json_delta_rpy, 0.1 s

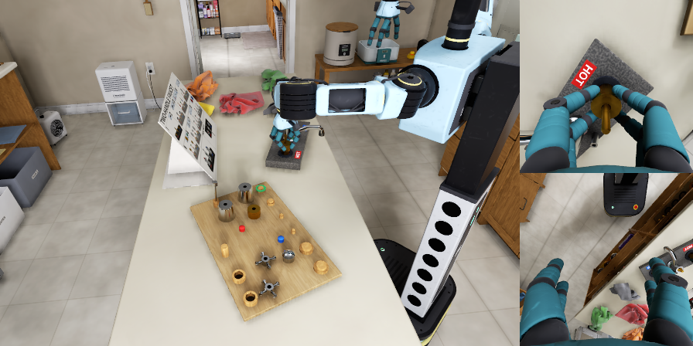R 363 -192 368, 0 0 -100, 0 100 0, 112, tips 19 -66 131, 19 66 131, -19 66 131, -19 -66 131. L 455 256 73, 0 0 -100, 36 93 0, 15, tips 19 15 130, 19 -16 130, -19 -16 130, -19 15 130. Base. Camera -259 1073 767, 58 -55 -61, -71 -70 -4

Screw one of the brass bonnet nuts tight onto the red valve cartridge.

{"left": {"position": {"x": 0.0, "y": 0.0, "z": -0.5}, "rotation": {"roll": 0.0, "pitch": 0.0, "yaw": -11.6}, "grip": 0.00}}
